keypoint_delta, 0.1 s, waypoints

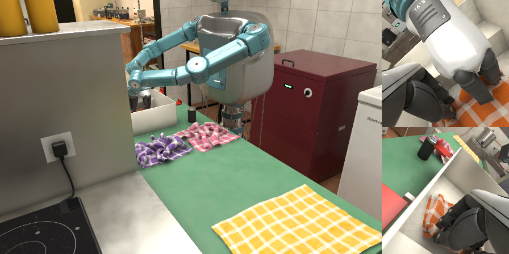R -244 567 1401, 0 100 0, 44 0 -90, 0, tips 15 35 125, 23 50 125, 5 51 126. L -311 567 1361, 0 100 0, 65 0 -76, 1, tips 12 -35 125, 20 -49 125, 4 -53 124. Base. Camera 601, -1 44 90, 100 3 0

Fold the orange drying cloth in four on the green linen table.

R499499502500501496497501504t503524491i497485493m500492496 L498500503498500503503500496t505475491i499515493m500505497 B500500500
